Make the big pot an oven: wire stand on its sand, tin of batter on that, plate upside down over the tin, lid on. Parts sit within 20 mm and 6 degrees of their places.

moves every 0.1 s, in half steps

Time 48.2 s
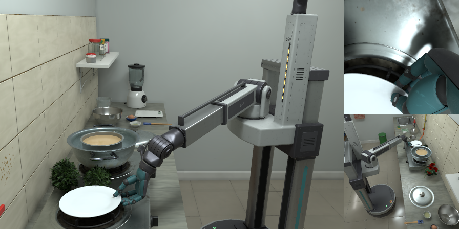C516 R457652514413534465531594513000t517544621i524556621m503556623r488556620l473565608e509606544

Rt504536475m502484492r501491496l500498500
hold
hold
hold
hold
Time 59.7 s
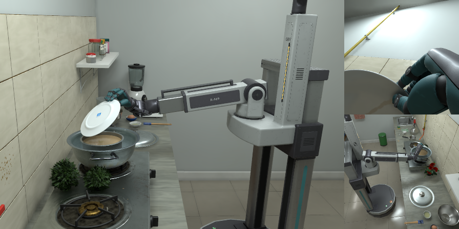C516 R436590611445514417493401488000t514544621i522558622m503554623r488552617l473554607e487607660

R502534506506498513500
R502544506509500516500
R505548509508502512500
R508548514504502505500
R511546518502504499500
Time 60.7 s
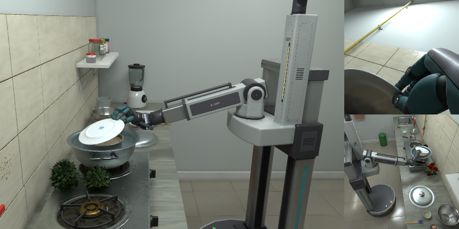C516 R441614618440524424492403475000t514543621i522556621m503554622r488551616l473554607e494621666

R505532509511504487500t505534479m501490495
R502522506507502490500
R501510502505502495500t506535478i498481492
R501502502
R500500500502500499500t506536477i498482493m502492496r501496498
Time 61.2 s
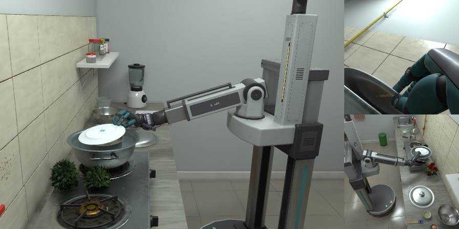C516 R442620619440533427485406470000t514541622i522555621m502554622r488550616l473554607e497622667

hold
R498498501501500498500
hold
hold
Rt506537476m501491496r500497498
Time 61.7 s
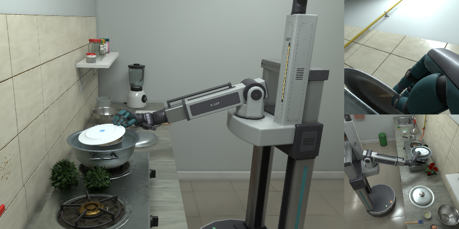C516 R442620619441534427484406469000t514541622i521554621m503554622r489550616l473554607e497621667

hold
hold
R499502502
Rm502492496r500498499
hold
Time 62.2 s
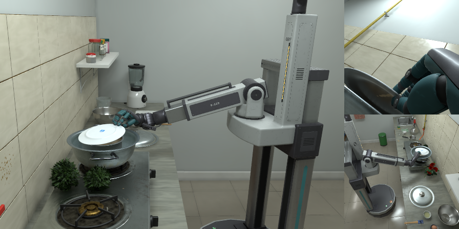C516 R442620620441534427484406469000t514541622i521554621m503553622r488550615l473554607e497621667

hold
Rt507538476m501491496
hold
hold
hold
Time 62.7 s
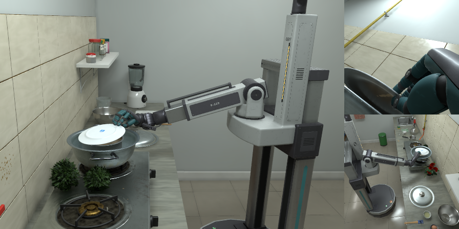C516 R442620620441534427484406469000t514541622i521554621m503553622r488550615l473554607e497621667

hold
Rt507538475r500499500
hold
hold
hold
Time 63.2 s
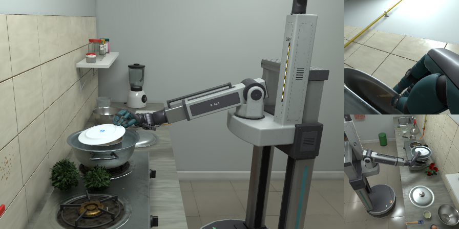C516 R442620620440534427484406469000t514541622i521554621m503553622r488550616l473554607e497621667

hold
hold
hold
Rt508539474r501498499
hold
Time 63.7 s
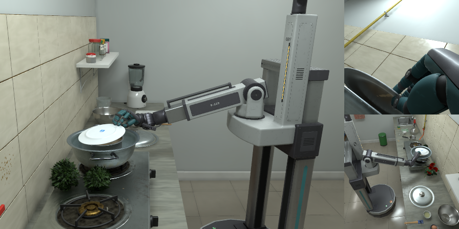C516 R442620620440534427484406469000t514541622i521554621m503553622r488550616l473554607e497621667

hold
hold
hold
hold
hold
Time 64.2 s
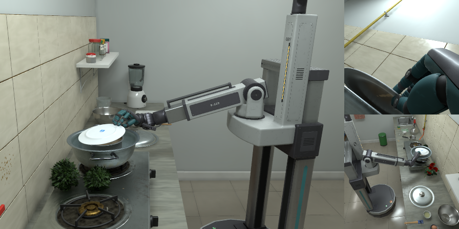C516 R442620620440534427484406469000t514541622i521554621m503553622r489550616l473554607e497621667

hold
Rr500499500
hold
hold
hold
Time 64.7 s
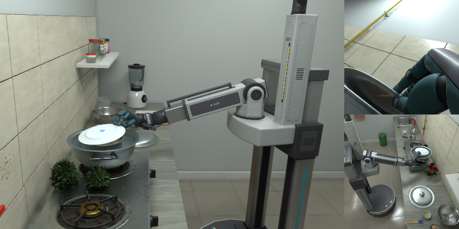C516 R442620620440534427484406469000t514541622i521554621m503553622r489550616l473554607e497621667

hold
hold
hold
Rt508539473
hold
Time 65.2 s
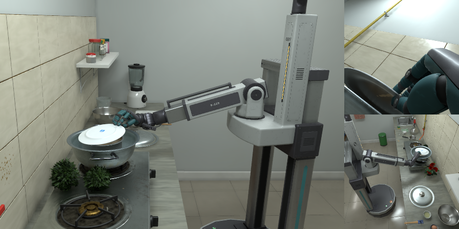C516 R442620620440534427484406469000t514541622i521554621m503553622r489550616l473554607e497621667

hold
hold
hold
hold
hold
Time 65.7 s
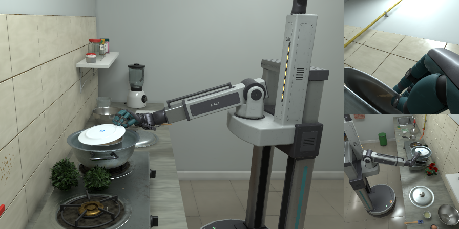C516 R442620620440534427484406469000t514541622i521554621m503553622r489550616l473554607e497621667

hold
hold
R503500497502500499500i499483493
R509500493504500499500
R510500493503500497500t509540472i500484493
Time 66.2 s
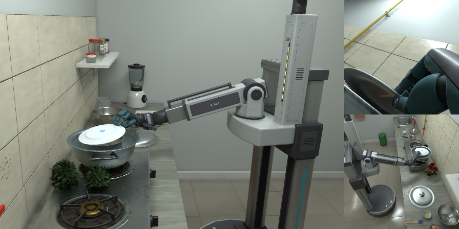C516 R443620619440535428484407468000t514541622i518554621m503553622r489550616l473554607e498621667

R509500495505500495500t507532481i502487495m502493497
R504502499510500493500t502512495i501496499m501498499r500501500
R501504498517500487500t500499500i501501500m500501500l500501500
R499502498522500483500m499501500r500502500
R497500497526500480500r500501500
